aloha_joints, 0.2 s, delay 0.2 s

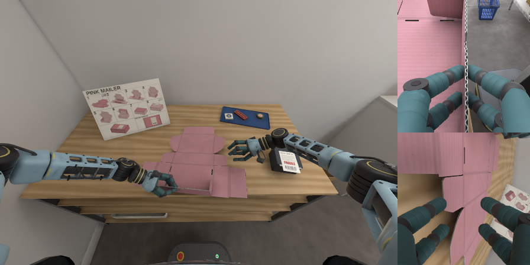R joints 60 46 -89 62 146 -60 -102, 517 -172 901, 0 84 -55, 7 54 84, 38, tips 18 -27 132, 19 27 131, -19 26 131, -19 -26 131. L joints 85 50 -138 99 -6 32 140, 357 113 869, -12 -80 -59, -99 15 0, 0, tips 19 8 130, 19 -5 130, -19 -6 130, -19 6 130. Torso joints 788. Base. Head 0 48. Camera 134 -1 1486, 67 0 -75, 0 -100 0
[1.481, 0.880, -2.411, 1.728, -0.097, 0.562, 2.450, 0.00, 0.019, 0.008, 0.130, 0.019, -0.005, 0.130, -0.019, -0.006, 0.130, -0.019, 0.006, 0.130, 1.040, 0.802, -1.548, 1.084, 2.548, -1.054, -1.783, 0.34, 0.018, -0.027, 0.132, 0.019, 0.027, 0.131, -0.019, 0.026, 0.131, -0.019, -0.026, 0.131, 0.788, 0.000, 0.000, 0.000, 0.000, 0.837]

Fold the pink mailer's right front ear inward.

[1.429, 0.908, -2.351, 1.702, -0.129, 0.609, 2.460, 0.00, 0.019, -0.020, 0.113, 0.019, 0.031, 0.100, -0.019, 0.029, 0.102, -0.019, -0.029, 0.102, 0.996, 0.797, -1.485, 1.074, 2.510, -1.054, -1.783, 0.32, 0.018, -0.027, 0.132, 0.019, 0.027, 0.131, -0.019, 0.027, 0.131, -0.019, -0.026, 0.131, 0.789, 0.000, 0.000, 0.000, 0.000, 0.837]
